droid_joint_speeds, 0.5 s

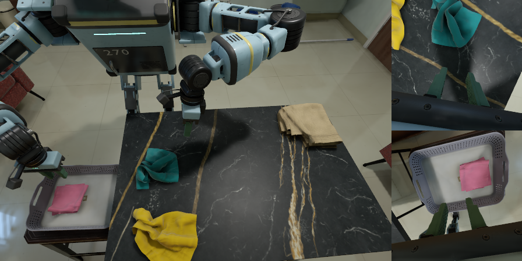R joints 99 44 -79 96 -105 89 51, 532 -244 804, 0 -1 -100, -1 -100 1, 35. L joints 134 55 -104 125 -88 74 -21, 444 209 922, 12 -13 -98, -99 -1 -12, 37. Torso joints 378. Base. Camera 849 206 1471, -58 5 -81, 7 100 1

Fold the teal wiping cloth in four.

[0.03, 0.02, 0.03, 0.04, 0.04, 0.03, -0.02, 0.68, 0.00, 0.00, 0.00, -0.01, 0.00, 0.00, -0.02, 0.66, 0.000, 0.000, 0.000, 0.000]
